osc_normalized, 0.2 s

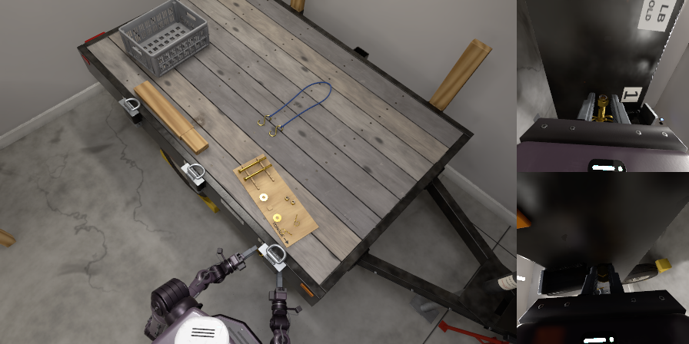R 475 84 636, 70 71 -8, -11 0 -99, 18. L 475 245 635, 97 -18 15, -15 -1 99, 29. Base. Camera 116 -71 2246, 35 33 -88, 73 -68 4

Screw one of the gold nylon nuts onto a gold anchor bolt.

[0.002, 0.002, -0.008, 0.002, -0.335, 0.000, 0.99, 0.003, 0.000, 0.006, -0.004, 0.469, -0.002, 0.47, 0.000, 0.000, 0.000]
